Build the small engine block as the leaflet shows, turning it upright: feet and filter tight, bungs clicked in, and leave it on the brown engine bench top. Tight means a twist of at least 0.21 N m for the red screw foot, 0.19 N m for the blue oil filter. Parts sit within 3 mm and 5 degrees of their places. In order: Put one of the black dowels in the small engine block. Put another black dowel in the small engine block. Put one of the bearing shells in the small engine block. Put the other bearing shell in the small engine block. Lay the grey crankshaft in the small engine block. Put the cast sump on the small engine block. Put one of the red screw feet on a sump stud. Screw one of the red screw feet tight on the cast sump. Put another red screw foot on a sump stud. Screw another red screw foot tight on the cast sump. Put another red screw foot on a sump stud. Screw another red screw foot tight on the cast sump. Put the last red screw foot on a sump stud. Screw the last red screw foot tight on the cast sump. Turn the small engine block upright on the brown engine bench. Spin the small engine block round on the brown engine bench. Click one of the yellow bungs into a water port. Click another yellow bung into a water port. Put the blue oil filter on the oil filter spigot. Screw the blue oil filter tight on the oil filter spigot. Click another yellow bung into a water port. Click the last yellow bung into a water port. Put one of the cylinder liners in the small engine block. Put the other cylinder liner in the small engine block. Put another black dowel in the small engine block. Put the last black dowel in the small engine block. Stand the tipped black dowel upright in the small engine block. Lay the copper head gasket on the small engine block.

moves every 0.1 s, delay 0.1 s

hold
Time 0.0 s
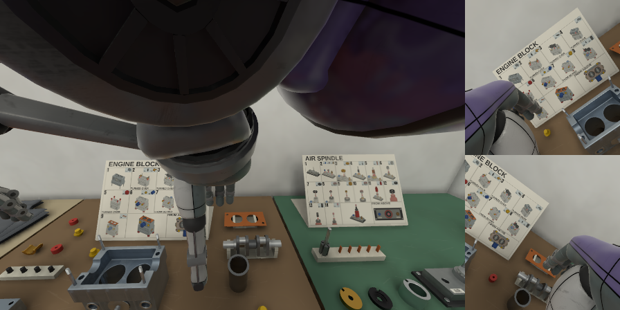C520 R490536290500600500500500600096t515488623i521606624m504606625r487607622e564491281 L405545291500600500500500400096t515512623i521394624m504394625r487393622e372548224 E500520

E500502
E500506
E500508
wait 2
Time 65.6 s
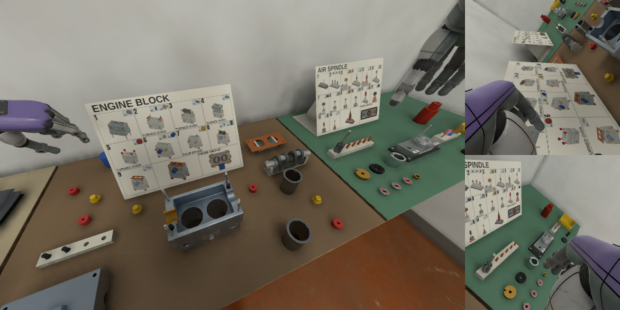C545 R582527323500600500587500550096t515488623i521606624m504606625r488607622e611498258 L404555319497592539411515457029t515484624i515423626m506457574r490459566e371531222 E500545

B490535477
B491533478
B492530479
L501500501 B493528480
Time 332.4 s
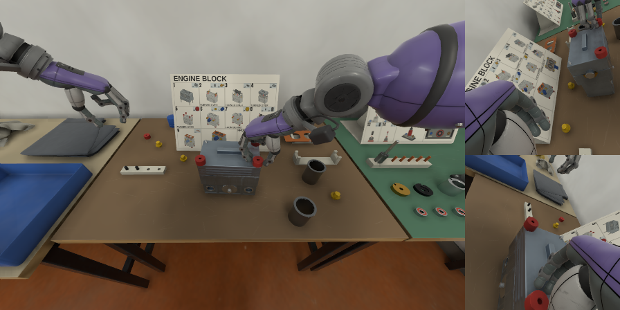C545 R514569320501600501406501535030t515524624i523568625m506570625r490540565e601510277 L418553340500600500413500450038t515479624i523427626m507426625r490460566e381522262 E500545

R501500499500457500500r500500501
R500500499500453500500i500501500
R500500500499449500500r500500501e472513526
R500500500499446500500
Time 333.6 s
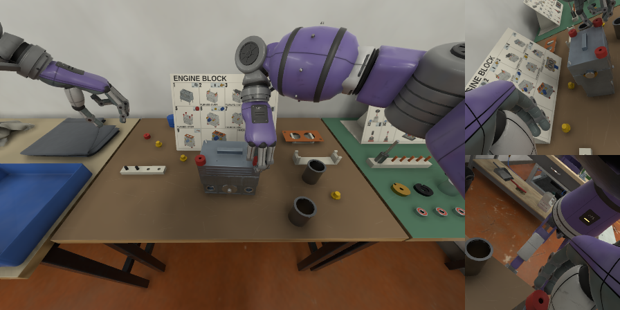C545 R515569319498600499512500401030t515524624i523569625m506570625r490540566e565518300 L418553341500600500413500450038t515479624i523427626m507426625r490460566e381522262 E500545

hold
hold
hold
Rm500499500
R500500500500503500500t500505500i500496500m500495500
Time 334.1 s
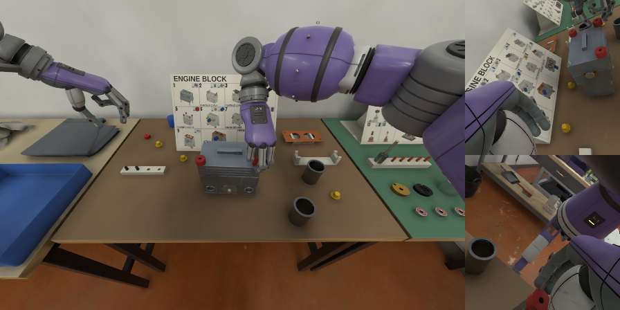C545 R515569320499600500512500401030t515524624i523569625m506569625r490540566e565518300 L418553341500600500413500450038t515479624i523427626m507426625r490460566e381522262 E500545

R500500499500508500500
R500500499500517500500t500505500i500496500m500495500
R500500499500527500500t500499500i500496500m500497500e518499495
R500500499500539500500t501509497i500497499m500497498r500500499
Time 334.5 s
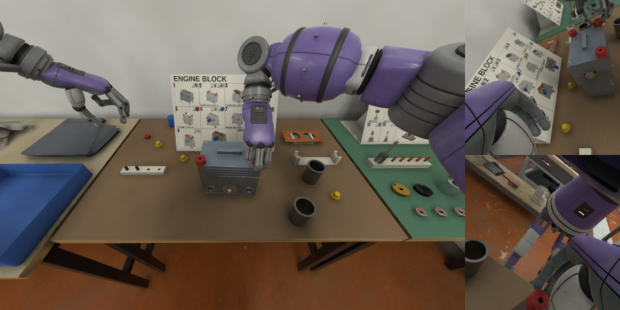C545 R514569319499600500494500400024t514526625i523565625m506564625r490540566e567518299 L418553341500600500413500450038t515479624i523427626m507426625r490460566e381522262 E500545

R500500499500549500500t503521494i499493498m500492496r500500497e537498486
R499500500500553501500t504529490i498490496m500488494
R499499500500555501500t504528490m500488495r500500497e544495477
R498499500500556501500i499490497m499487495r500500497
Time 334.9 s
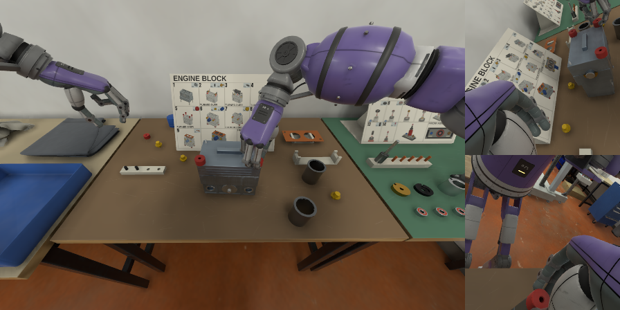C545 R514569319500600501424501435019t515529624i523563624m507564625r490540563e586516291 L418553340500600500413500450038t515479624i523427626m507426625r490460566e381522261 E500545

R498499500500554501500t503525491m499488495e536488472
R498499501500554501500t502524491i499491497r500500497
R498499501500551501500t501522493i499493498m500490496r500500497e521476475
R498499501500545501500t501520493m500491496e510469480
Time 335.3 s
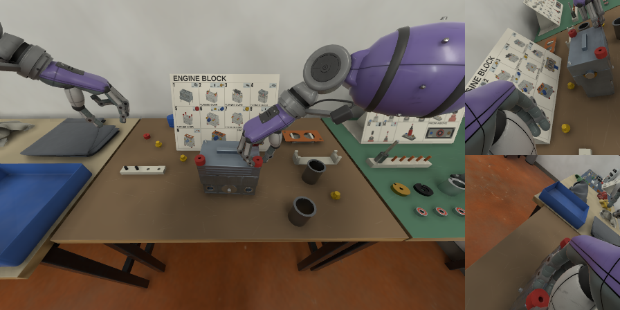C545 R514569320501600501400501498019t515529624i524562624m506563625r490541560e596512282 L418553340500600500413500450038t515479624i523427626m507426625r490460566e381522262 E500545

R498499501500538501500t501519494i499494498m500492497r500501497
R499499502500535501500t501518494i499495498
R499499501500534500500m499493497e496482495
R499500501500534499500t501518495i499496499r500501499e499500502
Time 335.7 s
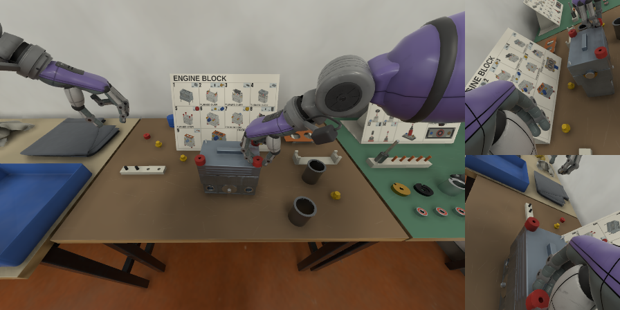C545 R514569319500600500415500552019t514529624i524562624m506564625r490541557e599500275 L418552340500600500413500450038t515479624i523427626m507426625r490460566e381522262 E500545

R499500502501535499500i499495499m500492497r500502499e498513509
R499500503501541500500t503519494m500491496e493519516
R500499503501548500500
R500499503501553499500
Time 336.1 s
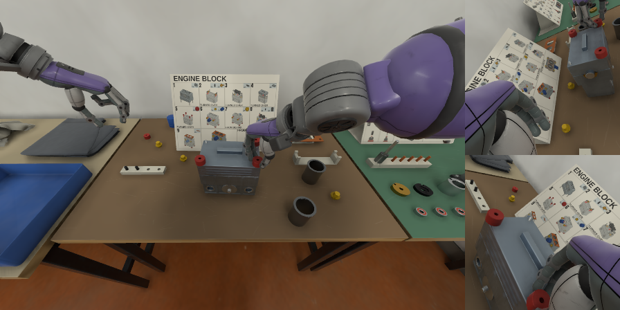C545 R514569320500600500464501593019t514529624i524562625m506564625r490543555e595503281 L418553341500600500413500450038t515479624i523427626m507426625r490460566e380522262 E500545

R500499504501555499500
R501499503501555499500e450489526
R501499503500554499500t503518494m500492497e448487521
R502499503500555498500e449490518
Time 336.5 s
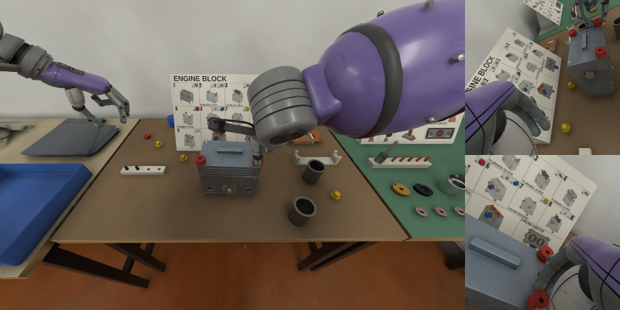C545 R514569320500600499532501595019t514529624i524562625m506564624r490543555e581500289 L418553340500600500413500450038t515479624i523427626m507426625r490460566e381522262 E500545

R502499502500555498500e454495514
R502499502500555498500e457493509
R502499501500555499500e459487503
R502499501500552499500e468492502
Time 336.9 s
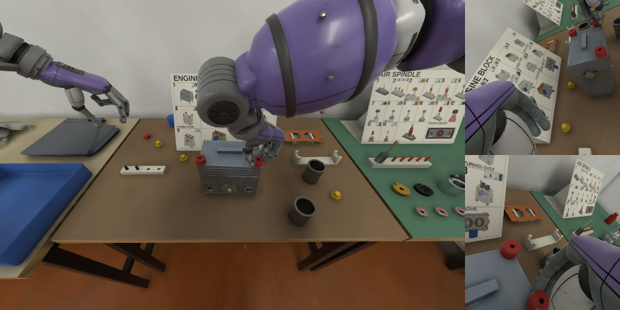C545 R515569320499600499594501535020t513528624i524562624m506563624r490543555e558495295 L418553340500600500413500450038t515479624i523427626m507426625r490460566e381522262 E500545

R502499500500546499500
R502499500499539499500e476489497
R501499500499527499500e476480492
Rt504520494
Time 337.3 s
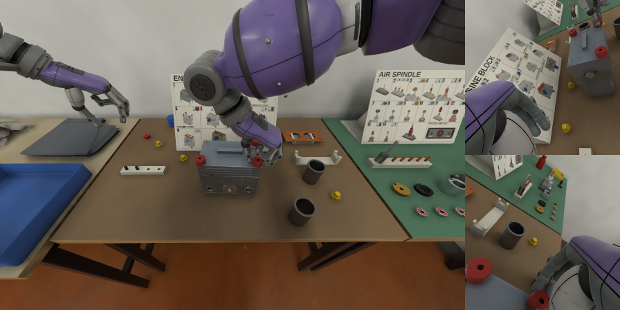C545 R515569320500600500598500480020t513528624i523561624m506564625r490543555e549491294 L418553341500600500413500450038t515479624i523427626m507426625r490460566e381522262 E500545

hold
hold
hold
R501499500499497500500t503513497i499497499m500495498
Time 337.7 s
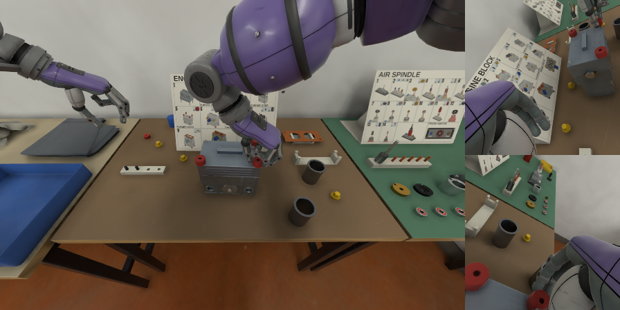C545 R515569320499600500598500478020t513528624i524562625m506564625r490543555e548490294 L418553341500600500413500450038t515479624i523427626m507426625r490460566e381522262 E500545

R501499501499493500500t501503500i500499500m500499500
R501499501499484499500t500499500i500501500m500501500
R501499501499473499500t500499500i500502500m500502500
R500500500499461500500t500499499i500503500m500503500e518499498
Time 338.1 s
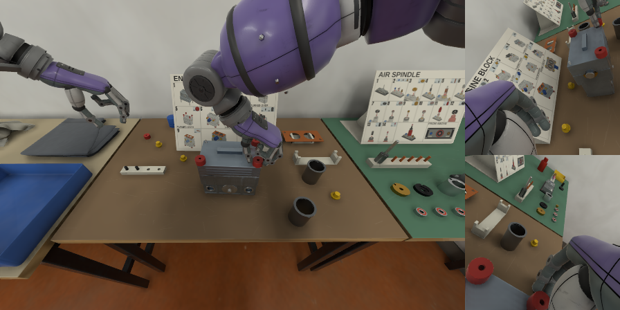C545 R515569320500600499600500495023t514526625i523562625m506564625r490543555e548490293 L418553341500600500413500450038t515479624i523427626m507426625r490460566e381522262 E500545

R500500500499451500500t499499499i500503500m500503500e531506500
R500500500500447500500t498499499
R499500500500447500500
R498500499500447500500i500501500m500501500e543507492
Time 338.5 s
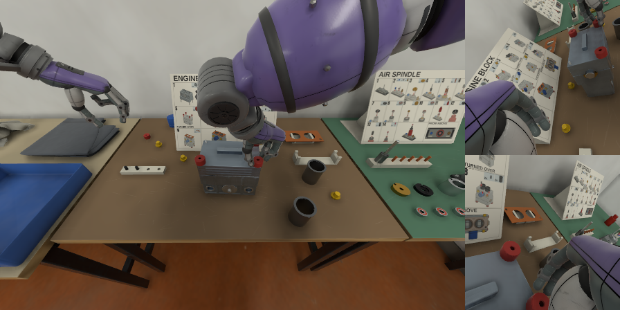C545 R515569321500600499580500560028t514523624i523565625m506567625r490543555e559490292 L418553340500600500413500450038t515479624i523427626m507426625r490460566e381522262 E500545

R499500499500446500500t498501500
R500500500500446500500
R500500500500446500500t500501500
R499500499500447500500
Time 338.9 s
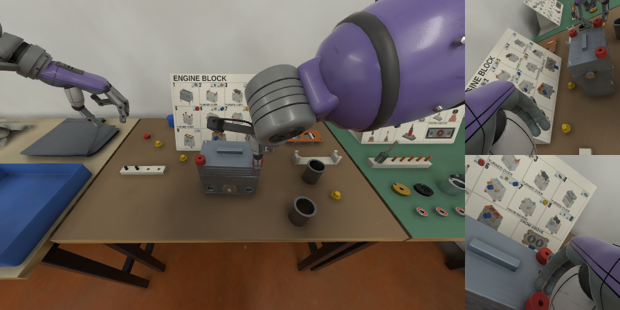C545 R514569320501600500514500599029t513523624i523566625m506568625r490543555e578493287 L418552340500600500413500450038t515479624i523427626m507426625r490460566e381522262 E500545

R500500499500446500500e544517476
R501500500500451500500
R501500500500455500500t501501500i500501500r500499502
R500500500499459500500i500502500r500499505
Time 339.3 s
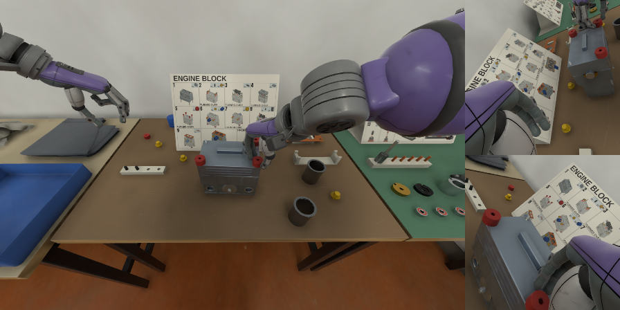C545 R514569320502600501437501578028t513524624i523566625m506568625r490543556e598501277 L418553340500600500413500450038t515479624i523427626m507426625r490460566e381522262 E500545

R500500501500461501500t501500501i500502501r500499506e511518497
R500500501500462501500t501500501i500502501m500501501r500499505e509529503
R501500501499461501500r500499504
R501501500499458501500m500501500r500498504
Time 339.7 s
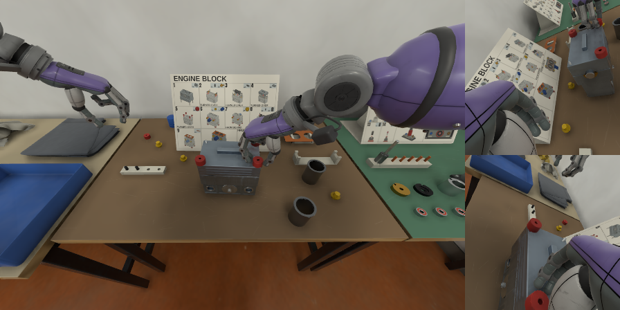C545 R514569320501600501405501531030t514524625i523569626m506569626r490542562e601511278 L418553340500600500413500450038t515479624i523427626m507426625r490460566e381522262 E500545

R500500500500455500500
R500500499500450500500r500499502e479517523
R500500499500448500500
R500501500500446500500e465509527
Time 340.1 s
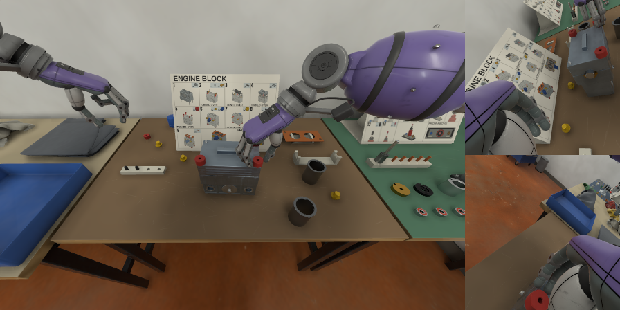C545 R514569319500600501404500471030t515524625i523569626m506569625r490540565e596517284 L418553340500600500413500450038t515479624i523427626m507426625r490460566e381522262 E500545

R500501500500446499500
R501500500500446499500e456503525
R501500500500446499500
R501500500500446499500e457498517
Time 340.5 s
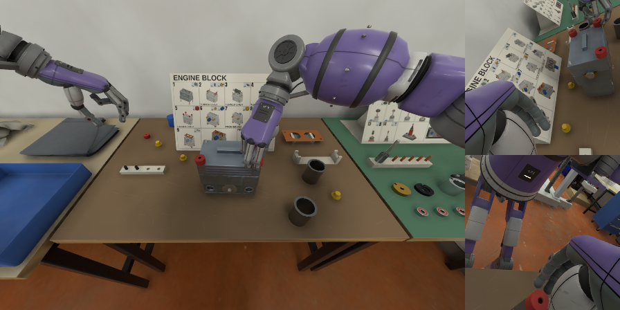C545 R514568319498600501453499412030t515524625i523569626m506569625r490540566e581520294 L418552340500600500413500450038t515479624i523427626m507426625r490460566e381522262 E500545

R501501501500453498500e462491512
R501500501501472498500
R501500501501490498500
hold
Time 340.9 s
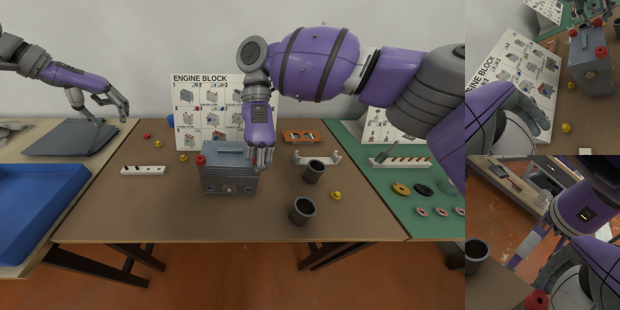C545 R515569319498600499505500400030t515524625i523569626m506569625r490540566e567518300 L418553340500600500413500450038t515479624i523427626m507426625r490460566e381522262 E500545

hold
hold
hold
hold
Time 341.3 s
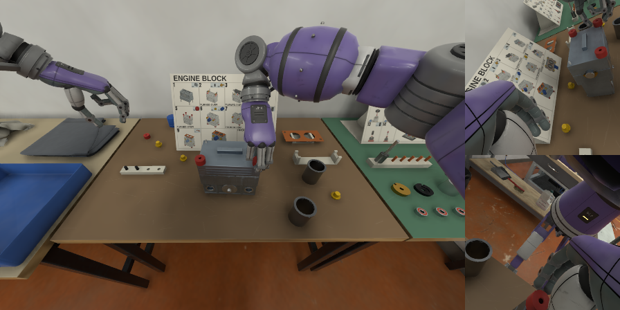C545 R515569319499600500505500400030t515524625i523569626m506569625r490540566e566518300 L418553340500600500413500450038t515479624i523427626m507426625r490460566e381522262 E500545

R499500500500503500500t500504500i500497500m500498500
R499500500500507500500t500506500i500494500m500496500
R499500500500517500500t500506500
R500500499500527500500t500501500i500496500m500496501
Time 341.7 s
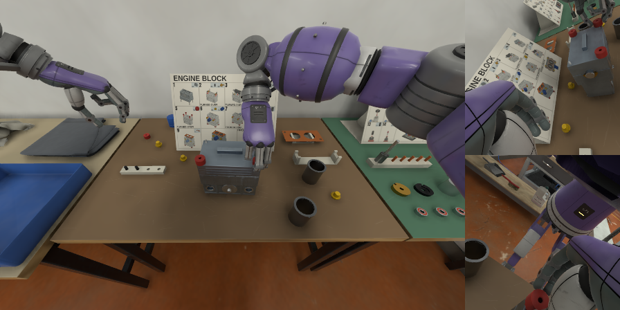C545 R514569319499600500497500400024t515527625i523565626m506567625r490540566e567518299 L418553340500600500413500450038t515479624i523427626m507426625r490460566e381522262 E500545

R500501499500539500500t501506498i500498499m500499499e529499490
R499501499500549500500t503514496i499494498m500496498r500501498
R499500500500552500500t503521493i499492497m499494496r500500497e541496480
R499500500500553501500t503521493i499491497m499493497
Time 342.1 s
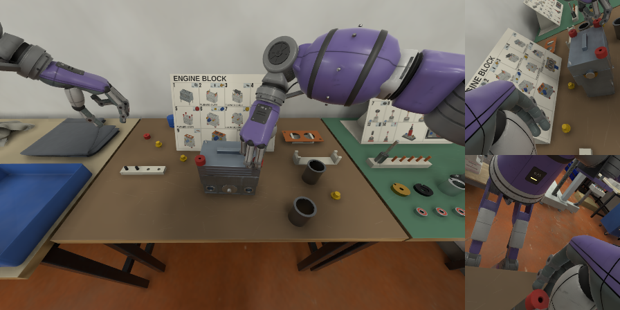C545 R514569319500600501441501419021t514528624i524563625m506564624r490541565e578519295 L418553340500600500413500450038t515479624i523427626m507426625r490460566e381522262 E500545

R499500500501554501500t504523493i498490497m500493498r500500497e541492473
R498499500501553501500t504523493m500493498r500500497
R498499500500552501500i498489497e528481473
R498499500500551501500t504522493i498490497m500494498r500500497
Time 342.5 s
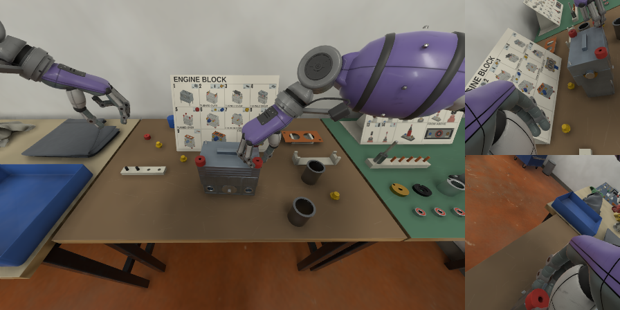C545 R514570320501600501401501484019t514529624i524563625m506563624r490540561e595516285 L418553341500600500413500450038t515479624i523427626m507426625r490460566e381522262 E500545

R498499501500546501500t503520493i498492497m500496498e509469481
R498499501501539501500t503518495m500497499r500501497
R498500501501536500500t504517495i499494498e498482494
R498500501500537500500m500497499e499501501
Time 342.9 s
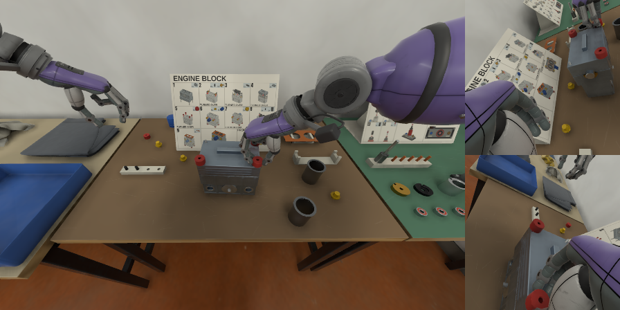C545 R514569320501600501415500553020t513528624i524562625m506563624r490541557e599502276 L418552340500600500413500450038t515479624i523427626m507426625r490460566e381522262 E500545

R498500502500538500500r500501499e498513508
R499500502501541499500e492509513
R499499502501547499500
R499500503501552499500t506517495i498493498r499501499
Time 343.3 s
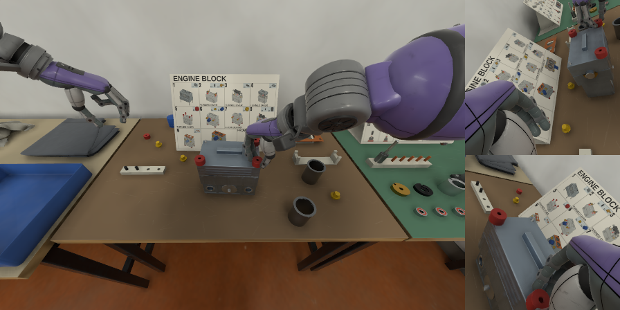C545 R514569320501600500451501587019t513529624i524562625m506564624r490542556e598506278 L418553340500600500413500450038t515479624i523427626m507426625r490460566e380522262 E500545

R499499503501554499500e456487528
R499499503501554499500
R500499503501555499500e447486523
R500499503501554499500e448487518
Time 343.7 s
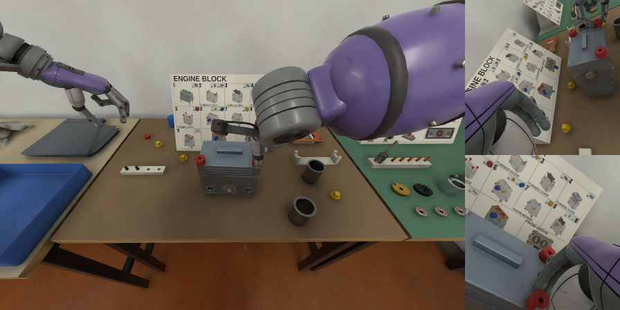C545 R514569320500600499527501596020t514529624i523563625m506564624r489543556e583502289 L418553341500600500413500450038t515479624i523427626m507426625r490460566e381522262 E500545

R501499503500553498500t506518495e452493515
R501499502500553498500e455489509
R501499502500555498500e456485504
R501499502500554498500e464492503
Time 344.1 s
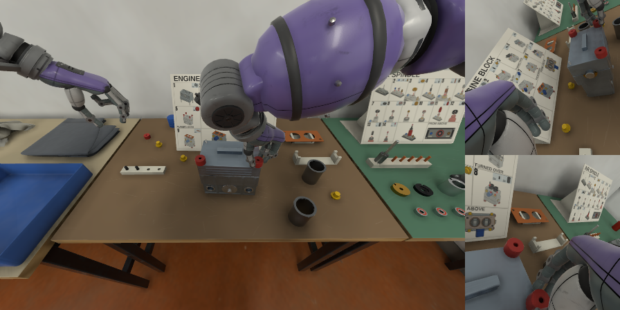C545 R514569320499600499587501549020t514529624i523563625m506564624r489543556e564497295 L418553340500600500413500450038t515479624i523427626m507426625r490460566e381522262 E500545

R501499502500548499500
R501500501500543499500e474489497
R501499501500530499500e474477491
R501499501500514499500
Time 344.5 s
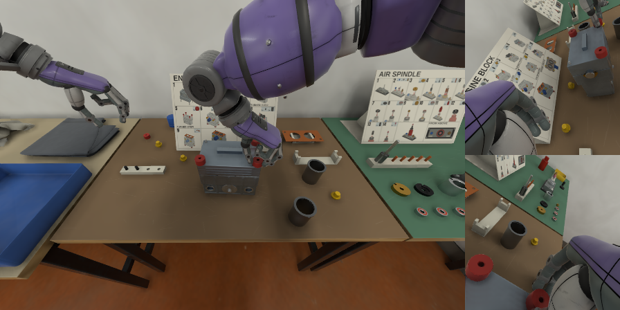C545 R514569320499600499598500481020t514529624i524563625m506564624r489543556e549491294 L418553340500600500413500450038t515479624i523427626m507426625r490460566e381522262 E500545

hold
hold
R501499502500497499500t504515496
R501499502500493499500t502507498i499497499m500498499
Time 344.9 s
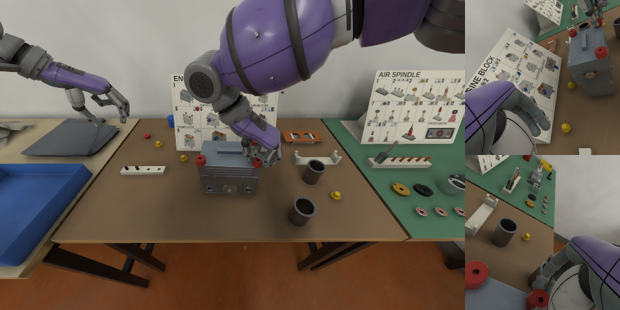C545 R514569320500600499598500479020t515529624i523563625m506564624r489543556e548491294 L418553341500600500413500450038t515479624i523427626m507426625r490460566e381522262 E500545

R502499502500483500500t500499500i500501500m500501500e502493496
R501499502500472500500
R501499502499460499500t500499500i500502500m500502500e518499498
R500499501499452499500t500499500i500503500m500503500e531509502
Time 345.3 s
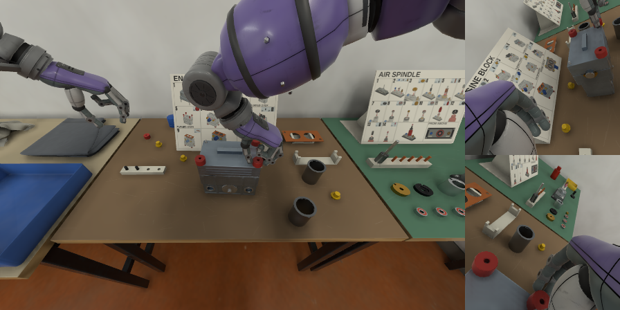C545 R514569320500600499600500509023t515526625i523564625m506565625r489543556e549488292 L418553340500600500413500450038t515479624i523427626m507426625r490460566e381522262 E500545

R500500500500449500500t499498500i500504500m500503500
R500500500500449500500m500501500
R499500499500447500500t498499499e542506492
R499500500500448500500t499500499
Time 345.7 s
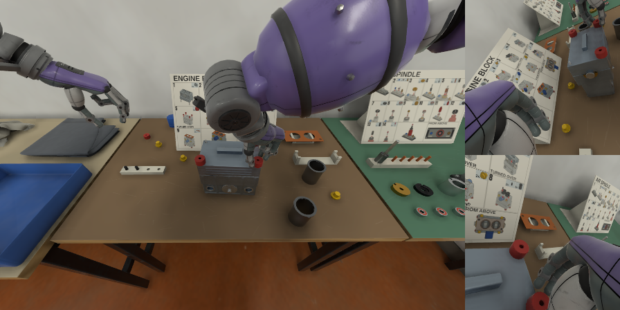C545 R514569320501600499567500574029t515524625i523568625m506568625r489543556e562490291 L418553340500600500413500450038t515479624i523427626m507426625r490460566e381522262 E500545

R499500500500448500500
R500499500500448500500r500499502
R500500500500448500500
R500500500500448500500t501500500i500501500m500501500r500499505e544515477
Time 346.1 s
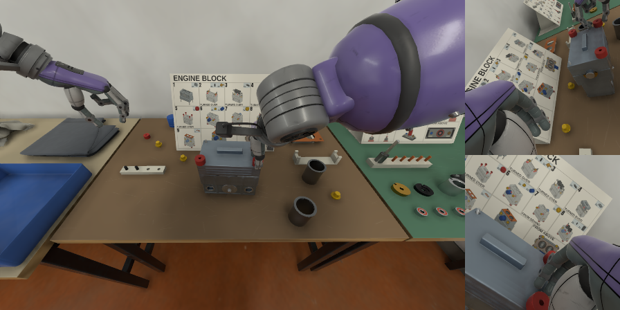C545 R514569320502600500487501599029t514524624i523568625m506567624r489542557e587497284 L418552340500600500413500450038t515479624i523427626m507426625r490460566e381522262 E500545

R500500500500451501500r501499505
R500500500500455501500
R501501500500459500500
R501500501500460501500r500499503
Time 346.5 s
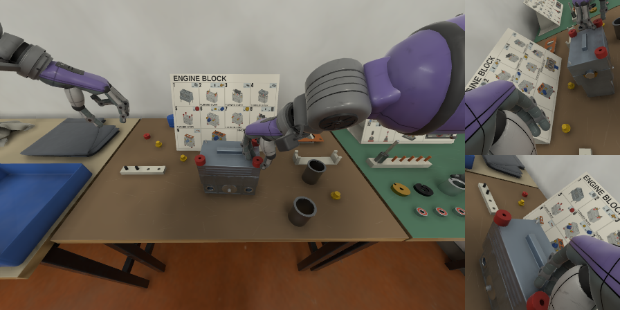C545 R513569319502600500433501575030t515524624i523569625m506568624r490541562e597501278 L418553340500600500413500450038t515479624i523427626m507426625r490460566e381522262 E500545

R500500501500462501500m501501500r500499503
R500500501500462501500m501501501r500499503
R500500500500461500500t500501501
R501500500499459500500r500500501
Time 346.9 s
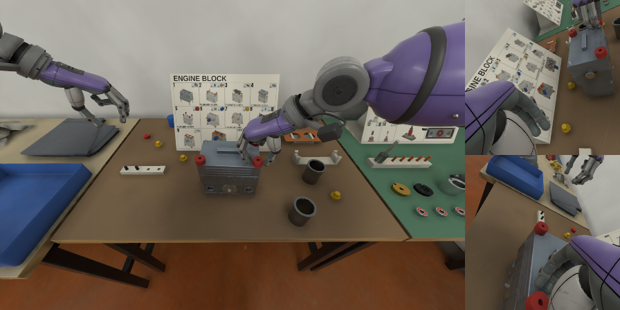C545 R513569320500600502402500521031t515524624i523569625m507569625r490540565e600510278 L418553340500600500413500450038t515479624i523427626m507426625r490460566e381522262 E500545

R501500500499453500500
R501500500500449500500e475516525
R500501499500447500500
R500500499500448500500e462507527
